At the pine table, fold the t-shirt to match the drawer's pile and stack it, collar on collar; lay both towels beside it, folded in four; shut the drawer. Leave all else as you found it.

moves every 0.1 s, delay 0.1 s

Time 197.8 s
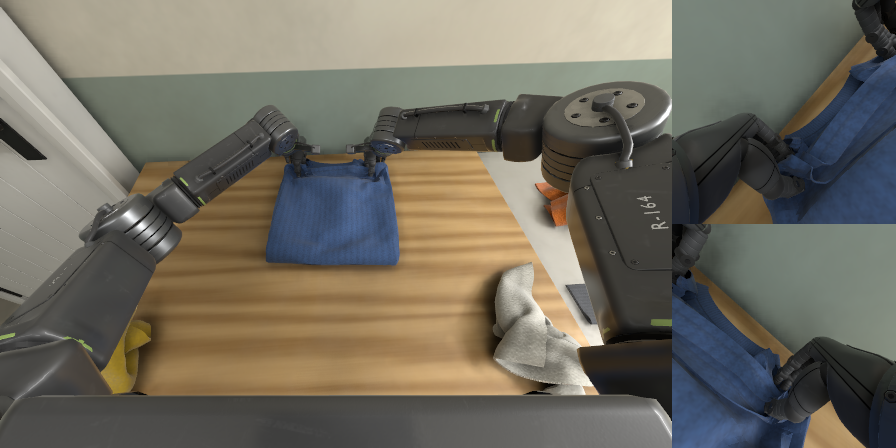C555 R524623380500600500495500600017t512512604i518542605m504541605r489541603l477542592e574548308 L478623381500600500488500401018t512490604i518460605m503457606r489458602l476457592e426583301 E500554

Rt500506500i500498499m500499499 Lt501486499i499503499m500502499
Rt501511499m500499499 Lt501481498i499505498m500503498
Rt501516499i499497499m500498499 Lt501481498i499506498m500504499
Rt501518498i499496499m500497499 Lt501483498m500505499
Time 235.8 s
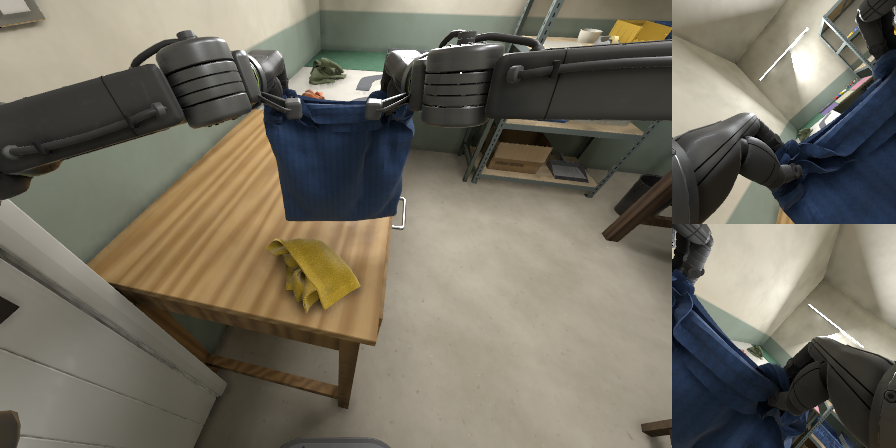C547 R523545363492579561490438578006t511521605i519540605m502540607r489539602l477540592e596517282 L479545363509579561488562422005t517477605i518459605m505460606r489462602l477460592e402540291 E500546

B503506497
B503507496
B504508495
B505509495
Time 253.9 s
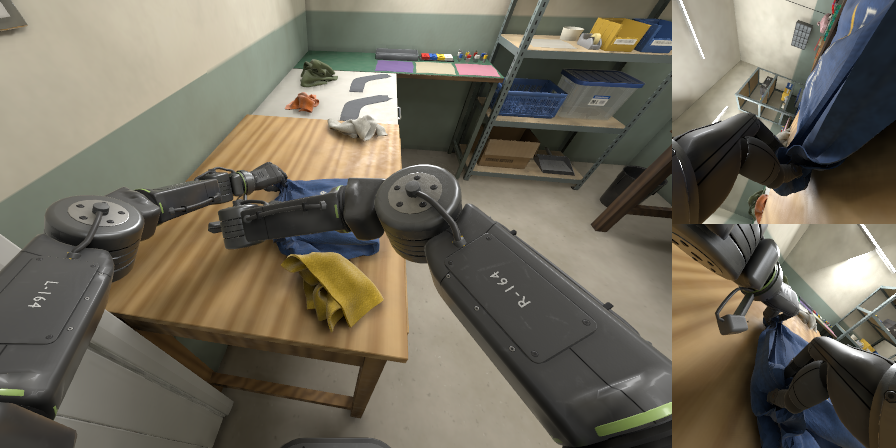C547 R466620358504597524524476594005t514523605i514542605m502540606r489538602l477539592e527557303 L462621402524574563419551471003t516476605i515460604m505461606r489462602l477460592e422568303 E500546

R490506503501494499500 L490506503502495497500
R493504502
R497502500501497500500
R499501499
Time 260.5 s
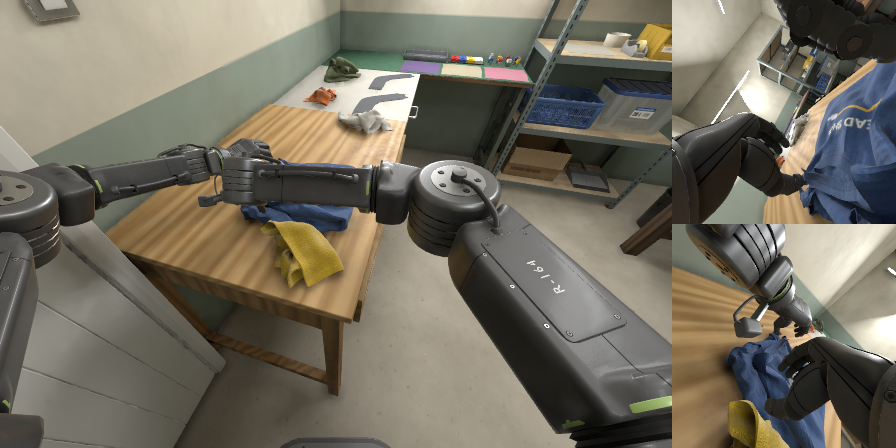C546 R459600362498597523487477597038t512514604i518564605m503564605r490564602l476566592e535557307 L450601401517577561431554451037t513486604i518435605m503436605r489435602l477434592e406554299 E500546

B502487510
B504476518
B505466525
B506457531
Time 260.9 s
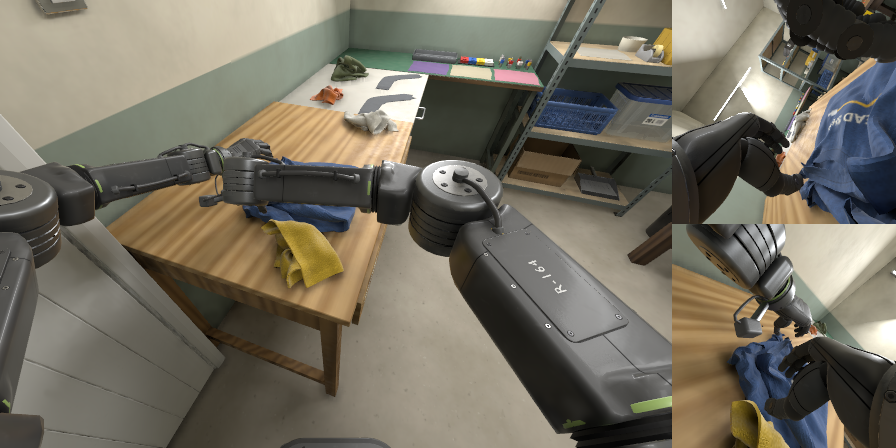C547 R461601361498597522487478597038t512514604i518564605m503564605r490564602l476566592e538557305 L452602401518577561431554451037t513486604i518435605m503436605r489435602l477434592e409554297 E500546

B507449536
B509443541
B510439544
B511436547
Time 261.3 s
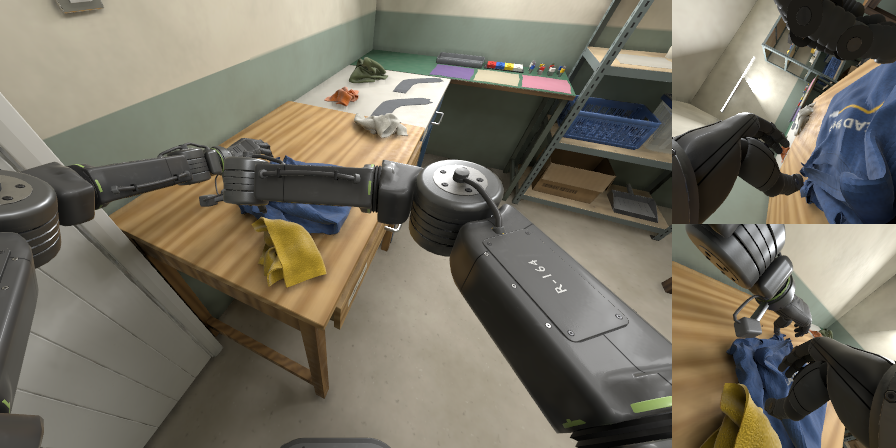C547 R460600362498597523487477597038t512514604i518564605m503564605r490564602l476566592e536557305 L451602401518577561431554451037t513486604i518435605m503436605r489435602l477434592e407554298 E500546

B511434548
B511434548
B511435546
B510439544
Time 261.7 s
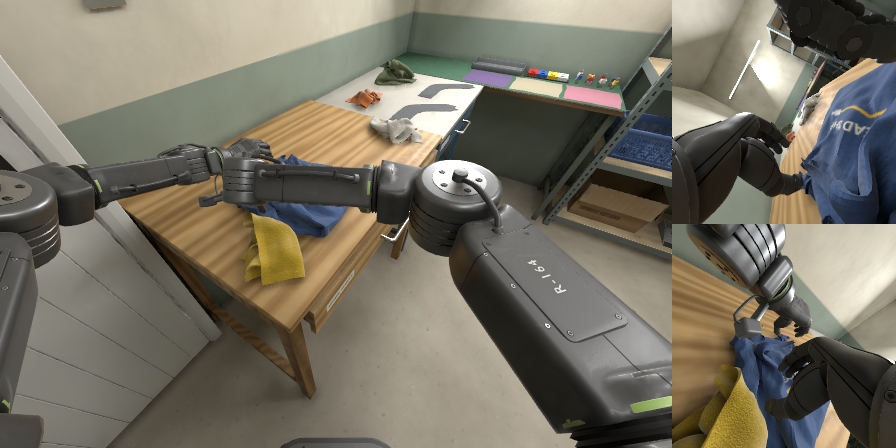C547 R460600361498597523487477597038t512514604i518564605m503564605r490564602l476566592e535557305 L451602401518577561431554451037t513486604i518435605m503436605r489435602l477434592e406554298 E500546

B509444541
B508450537
B506458531
B505466524
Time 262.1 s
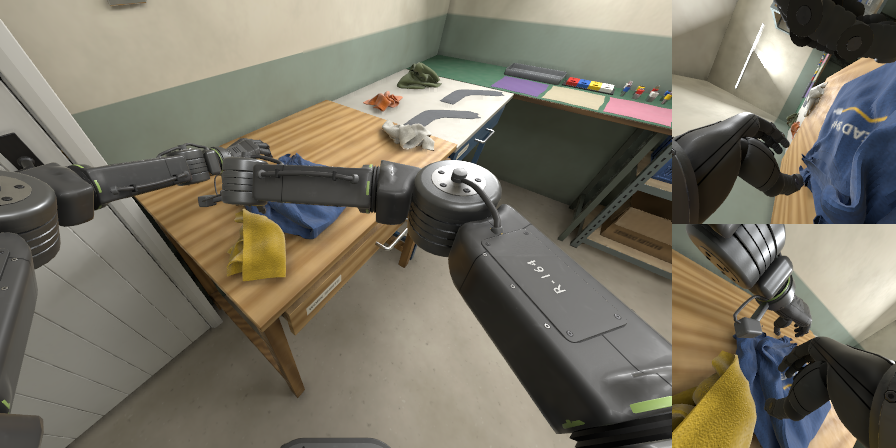C547 R459600361498597522487477597038t512514604i518564605m503564605r490564602l476566592e535557305 L451602401517577561431554451037t513486604i518435605m503436605r489435602l477434592e406554298 E500546

B504476517
B502486511
B501494505
B503494505
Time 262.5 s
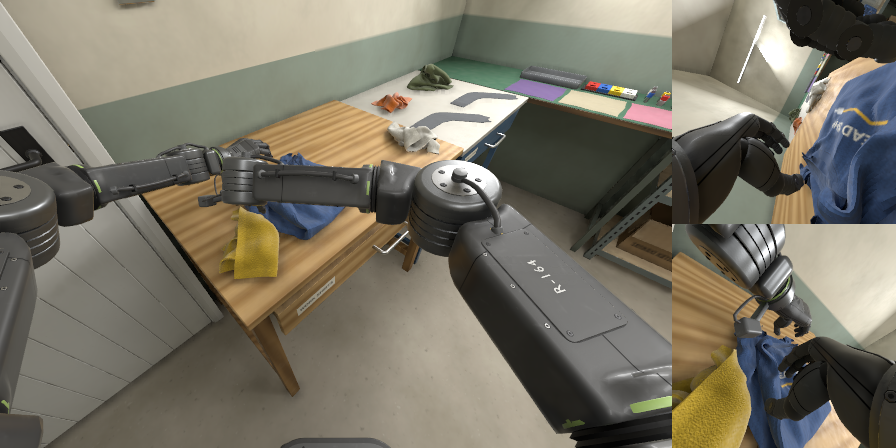C547 R459600361498597522487477597038t512514604i518564605m503564605r490564602l476566592e536557306 L450602401517578561431554451037t513486604i518435605m503436605r489435602l477434592e407554297 E500546

B506488512
B511479520
B516471527
B520463534
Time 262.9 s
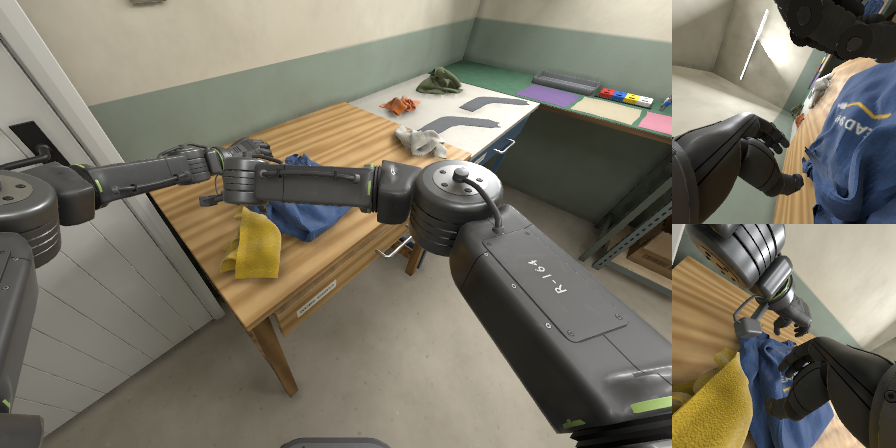C546 R460600362498597523487477597038t512514604i518564605m503564605r490564602l476566592e538557305 L452602401518577561431554452037t513486604i518435605m503436605r489435602l477434592e409554298 E500546

B523457540
B526453545
B529449549
B531445553
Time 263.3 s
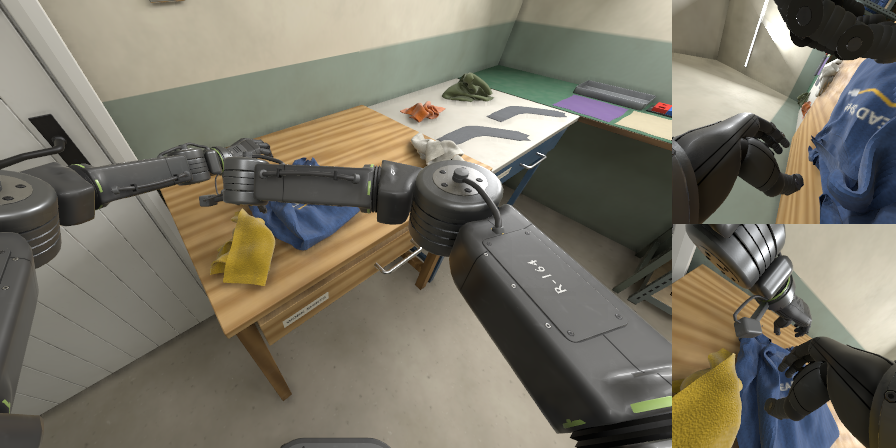C547 R460600362498597523487477597038t512514604i518564605m503564605r490564602l476566592e536557304 L451602401518577561431554451037t513486604i518435605m503436605r489435602l477434592e407554298 E500546

B533442555
B534441556
B534441557
B534441557
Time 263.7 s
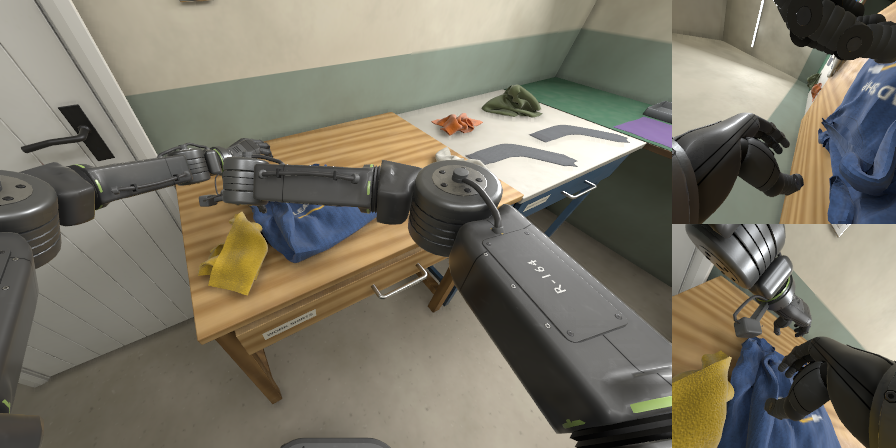C547 R460600362498597522487477597038t512514604i518564605m503564605r490564602l476566592e535557304 L451602401517577561431554451037t513486604i518435605m503436605r489435602l477434592e406554298 E500546

B533443555
B530446552
B528450548
B525455543
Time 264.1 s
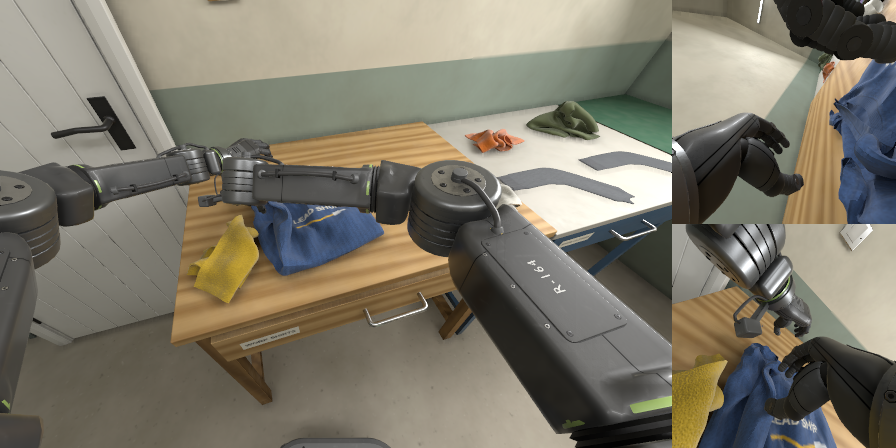C547 R459601361498597522487478597038t512514604i518564605m503564605r490564602l476566592e535557304 L451602401517578561431554451037t513486604i518435605m503436605r489435602l477434592e406554297 E500546

B522460537
B518467531
B514474525
B510481518
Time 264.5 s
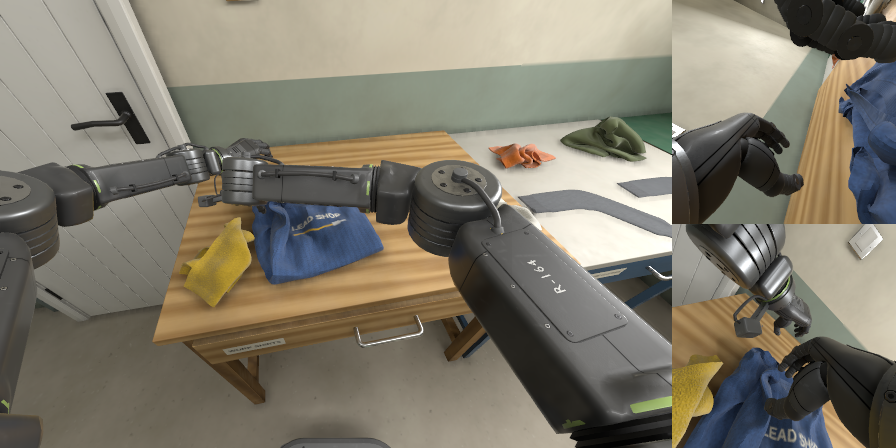C547 R459601361498597522487478597038t512514604i518564605m503564605r490564602l476566592e535557305 L450602401517577561431554451037t513486604i518435605m503436605r489435602l477434592e406553296 E500546

B506489510
R500499498 B504496505
B509498508
B520496517
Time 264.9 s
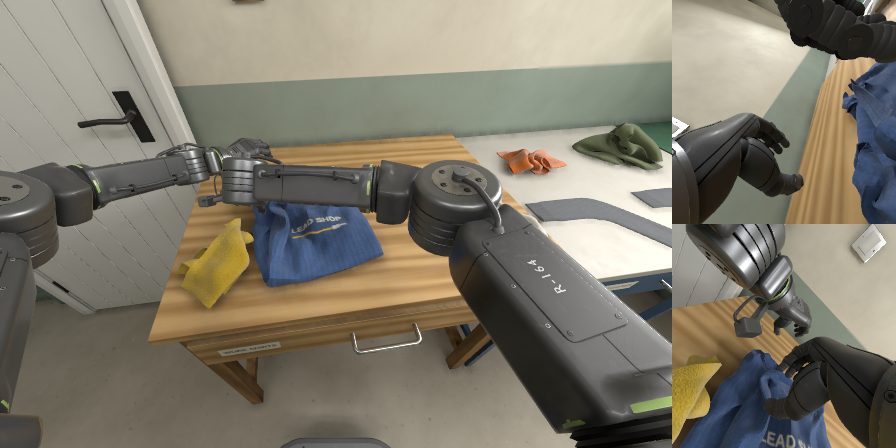C547 R460600361498597523487477597038t512514604i518564605m503564605r490564602l476566592e537557306 L451602401517577561431554452037t513486604i518435605m503436605r489435602l477434592e407554297 E500546

B531493526
B539491532
B544489535
B544489536
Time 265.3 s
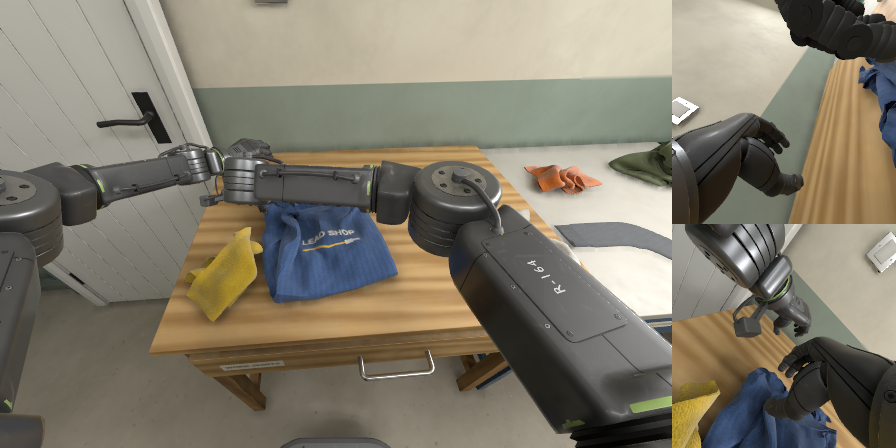C547 R460601362498597522487478597038t512514604i518564605m503564605r490564602l476566592e537557303 L451602401517578561431554451037t513486604i518435605m503436605r489435602l477434592e409554296 E500546

L500497497500500500500 B541491534
B534493528
B524495520
B512497511
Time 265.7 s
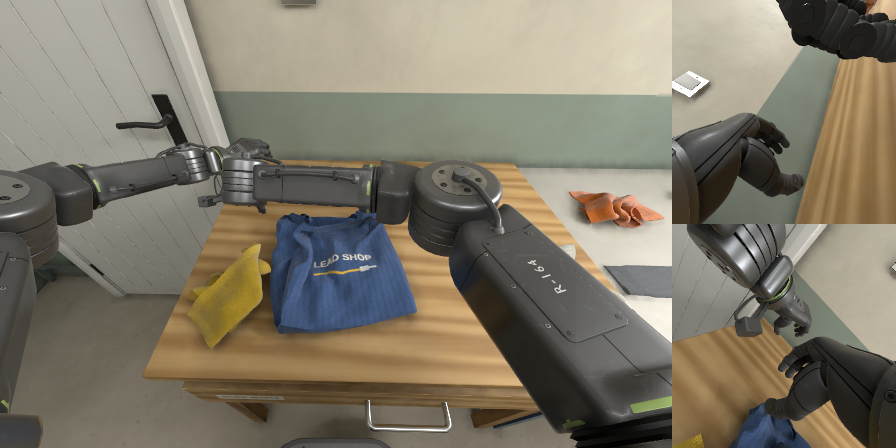C547 R460601361498597522487478597038t512514604i518564605m503564605r490564602l476566592e537557303 L451602400518578560431554451037t513486604i518435605m503436605r489435602l477434592e408553295 E500546

hold
hold
hold
hold
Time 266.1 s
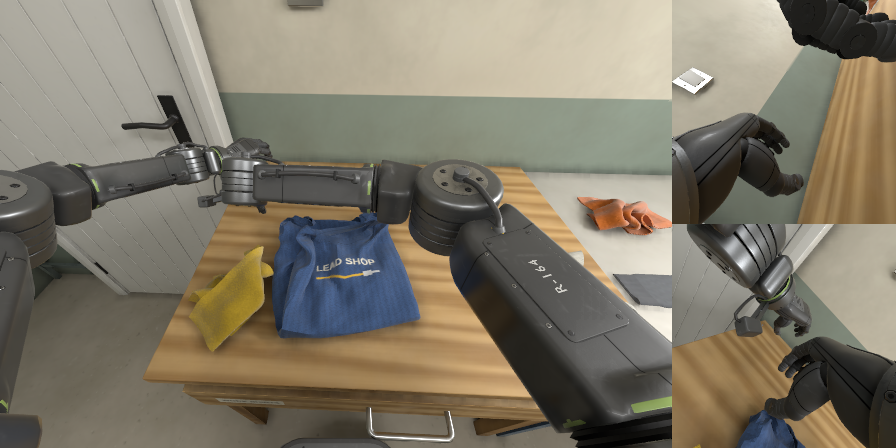C547 R460600361498597523487477596038t512514604i518564605m503564605r490564602l476566592e537557307 L451601401518577561431554451037t513486604i518435605m503436605r489435602l477434592e408553297 E500546

hold
hold
hold
hold
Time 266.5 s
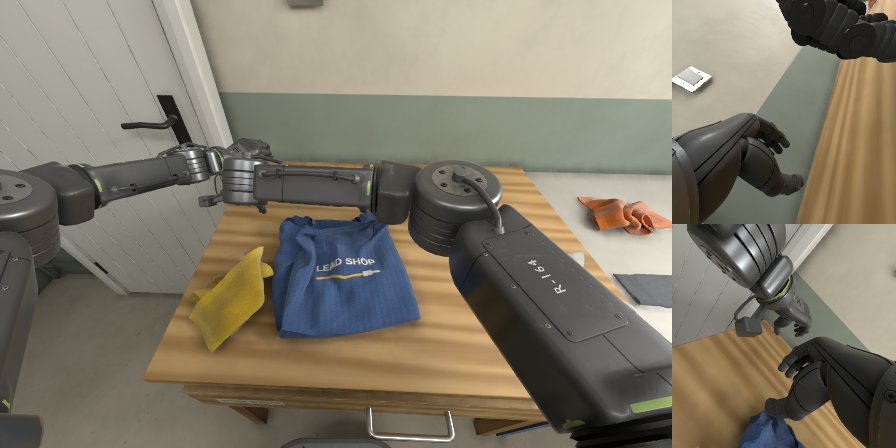C547 R460601361498597522487478597038t512514604i518564605m503564605r490564602l476566592e537557306 L451602401518578560431554451037t513486604i518435605m503436605r489435602l477434592e408553297 E500546

E500509
E500528
E500545
E500547
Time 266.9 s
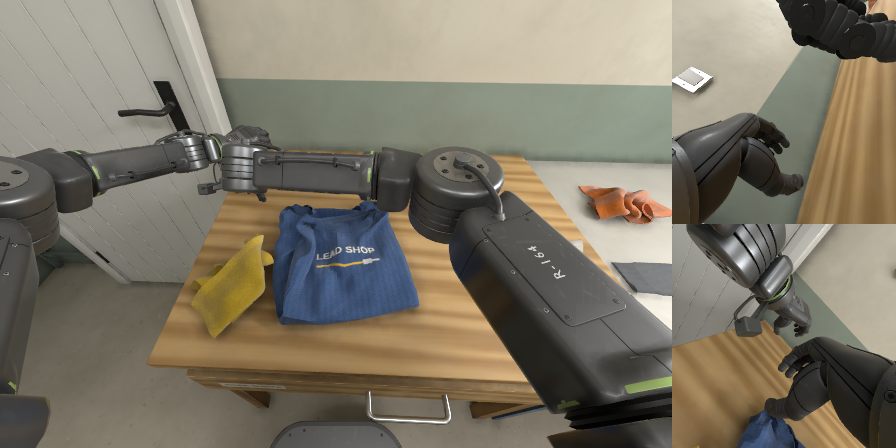C550 R460599362498597522487477597038t512514604i518564605m503564605r490564602l476566592e537556307 L451600401518578561431554451037t513486604i518435605m503436605r489435602l477434592e408552298 E500549

hold
hold
hold
hold
